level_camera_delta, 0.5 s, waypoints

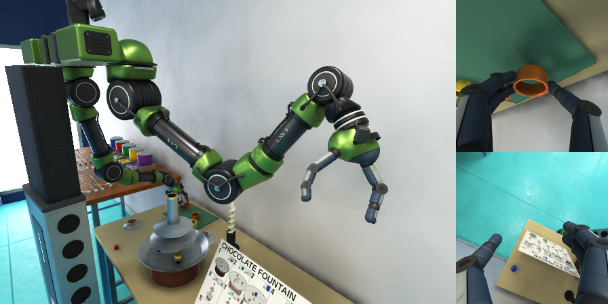R 207 216 422, -31 85 -42, -93 -19 32, 97, tips 0 -58 146, 12 56 147, -12 56 147. L -250 760 1438, 46 88 -9, 19 0 98, 45, tips 0 31 145, 12 -32 146, -12 -31 147. Base. Camera 810, 1 28 96, 100 -2 0

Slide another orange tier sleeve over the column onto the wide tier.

R500500500500500500501t500499500i500501500m500501500 L511358374500516504485t500488497i500510498m500510497 B500500500
